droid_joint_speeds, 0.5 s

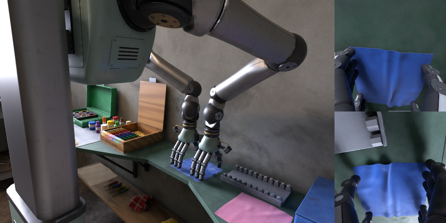R joints 74 31 -115 97 -58 -18 -16, 443 -156 21, 0 1 -100, -99 17 0, 119, tips 0 -68 146, 23 71 146, 0 69 147, -23 72 146. L joints 75 -1 -116 74 -61 -7 -24, 460 -38 21, -2 0 -100, 98 -18 -2, 121, tips 0 69 146, 23 -71 146, 0 -70 147, -23 -70 147. Torso joints 884. Base. Camera -275 -535 454, 74 63 -24, 65 -76 2

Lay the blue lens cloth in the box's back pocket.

[0.00, 0.00, 0.00, 0.01, -0.01, 0.00, 0.01, 0.02, 0.000, -0.006, -0.002, 0.000, -0.004, 0.000, 0.000, 0.002, -0.001, 0.000, -0.003, 0.000, 0.01, 0.00, 0.00, 0.01, 0.00, 0.00, 0.00, 0.01, 0.000, 0.005, -0.001, 0.000, 0.004, 0.001, 0.000, 0.000, 0.000, 0.000, 0.004, 0.000, 0.000, 0.000, 0.000, 0.000]
